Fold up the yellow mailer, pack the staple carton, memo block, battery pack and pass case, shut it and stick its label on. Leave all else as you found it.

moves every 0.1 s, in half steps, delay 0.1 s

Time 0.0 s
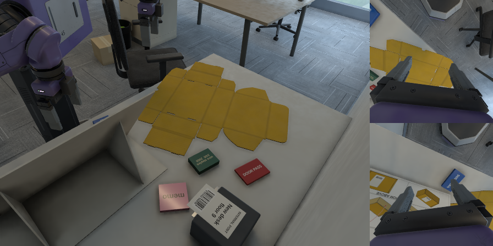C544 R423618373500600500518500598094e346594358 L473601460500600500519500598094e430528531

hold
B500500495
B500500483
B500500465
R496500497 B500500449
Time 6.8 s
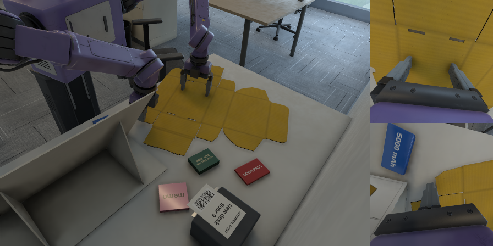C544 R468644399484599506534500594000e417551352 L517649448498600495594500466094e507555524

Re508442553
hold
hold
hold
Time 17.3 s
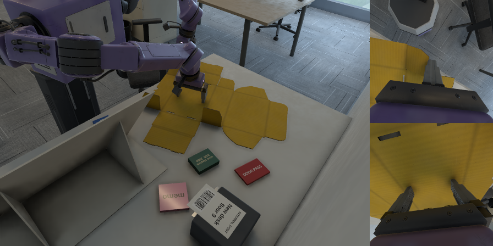C544 R513648438510596527406500534093e445571372 L501641494484598507533499594000e483537552

L487462450
L483472440
L478484428e516484453
L475500423e525488439
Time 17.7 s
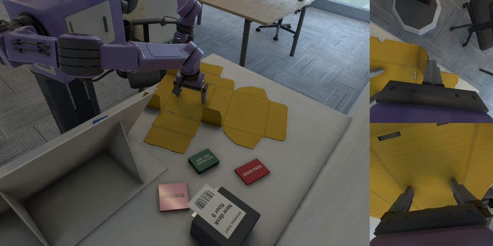C544 R513648438510596527406500534093e445571372 L498634486484599506533499594000e482533547

L474516421e531494428
L478536425
L480550434
L485562448
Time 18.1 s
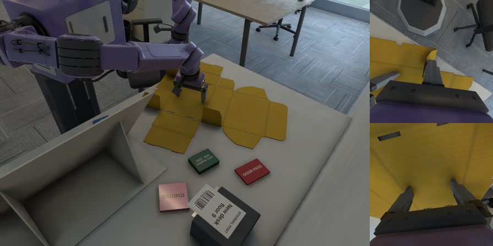C544 R513648438510596528406500534093e445571372 L493635473484599507534499594000e486531535

L490568466
L497558481
L500538492
L497500508500500500500e498498510
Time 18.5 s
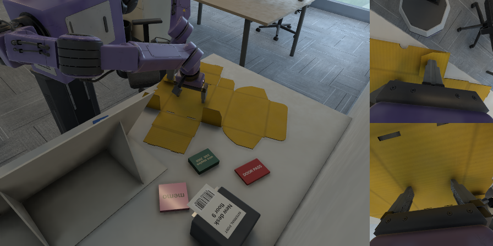C544 R513648438510596528406500534093e445571372 L491646466484598506534499594000e492533522

L485462528504500499500e473478536
L464444552510500499500e452466557
L442446575513500502500e442464567
L439476578513500505500e455476552
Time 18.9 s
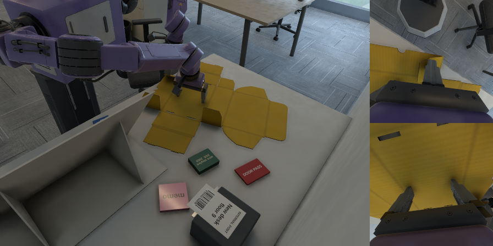C544 R513648438510596528406500534093e445570372 L487640471485598509533497594000e489530526

L459514565511500503500e482490522
L486538540
L506546519501500501500
L518524502497500503500
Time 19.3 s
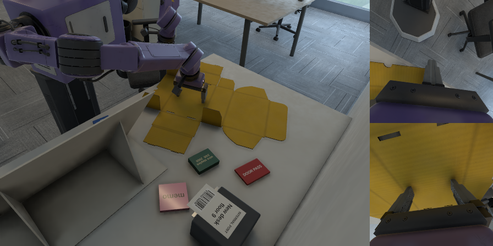C544 R513648438510596528406500534093e445571372 L480641481483598514533492594000e484528532

L527490494493500504500
L533462489490500504500
L535448487490500504500
L539448486491500502500e487508545
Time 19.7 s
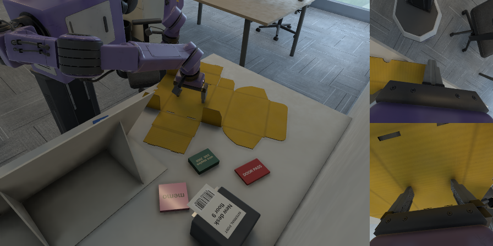C544 R513648438510596528406500534093e445571372 L484640481481598510533497594000e485530535

L545452483
L553458481
R500520500 L562466479
L566476477500500500500
